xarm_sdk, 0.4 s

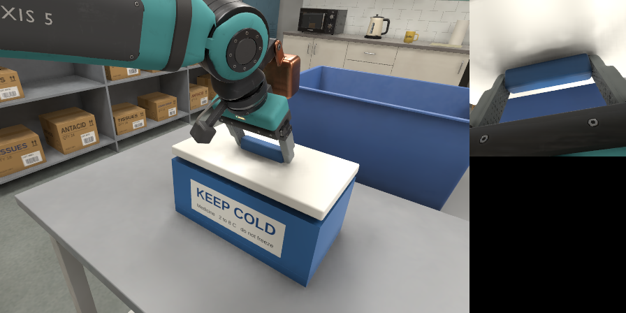R 526 -83 173, 54 3 -84, -5 100 0, 90. Camera 134 -327 399, 69 54 -48, 64 -77 4
arm.set_servo_cartesian([526.0, -82.5, 173.4, 180.0, 32.5, -177.3])
arm.set_gripper_position(694)

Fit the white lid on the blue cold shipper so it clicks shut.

arm.set_servo_cartesian([527.0, -82.2, 156.7, 180.0, 32.4, -177.3])
arm.set_gripper_position(616)
